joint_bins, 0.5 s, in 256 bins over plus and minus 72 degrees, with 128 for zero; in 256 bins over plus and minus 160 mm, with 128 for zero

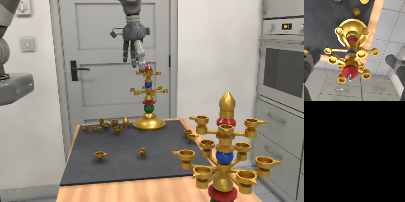R joints 13 25 35 96 -36 70 -96, 610 140 287, 7 2 -100, -23 97 0, 122, tips 0 -76 176, 30 124 157, 0 70 178, -30 125 157. Torso joints 841. Base. Camera 616 -1077 438, 4 97 -25, 100 -5 -2

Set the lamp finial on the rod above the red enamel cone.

130 115 128 157 138 95 154 143 128 138 128 128 128 128 128 112 128 128 128 128 128 128 128 128
